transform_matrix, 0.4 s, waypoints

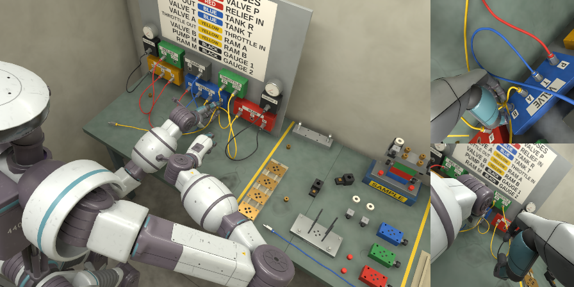R 572 -201 948, 43 1 -90, 90 0 43, 19, tips 24 31 133, 26 86 135, 9 55 93. L 828 -76 901, 97 -25 -4, 0 -14 99, 29, tips 22 -32 154, 34 -83 155, 9 -81 155. Base. Camera -68 -651 2067, 50 32 -80, 56 -83 2
right matrix: 0.001 0.904 0.428 0.572 1.000 -0.004 0.006 -0.201 0.008 0.428 -0.904 0.948; gripper: 0.019; thumb: 0.024 0.031 0.133; index: 0.026 0.086 0.135; middle: 0.009 0.055 0.093
left matrix: 0.256 0.003 0.967 0.828 0.958 -0.137 -0.253 -0.076 0.132 0.991 -0.038 0.901; gripper: 0.029; thumb: 0.022 -0.032 0.154; index: 0.034 -0.083 0.155; middle: 0.009 -0.081 0.155
base: 0.000 0.000 0.000

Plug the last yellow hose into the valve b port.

right matrix: 0.001 0.904 0.427 0.573 1.000 -0.005 0.007 -0.201 0.008 0.427 -0.904 0.947; index: 0.025 0.086 0.135; middle: 0.009 0.055 0.092
left matrix: 0.258 0.000 0.966 0.832 0.957 -0.138 -0.256 -0.077 0.133 0.990 -0.035 0.901; gripper: 0.020; thumb: 0.021 -0.037 0.153; index: 0.034 -0.084 0.154; middle: 0.009 -0.073 0.155
